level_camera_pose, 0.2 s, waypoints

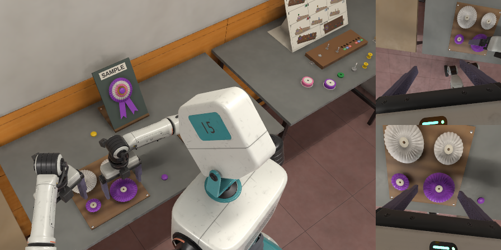R -180 1420 816, 0 100 0, 82 0 57, 122. L -316 1213 608, 0 100 0, 61 0 79, 128. Base. Camera 2251, 3 79 62, 100 -4 0
R455855454500600500582500557122 L421803402500600500561500579128 B500500500

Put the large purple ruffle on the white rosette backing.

R455856454500600500582500557122
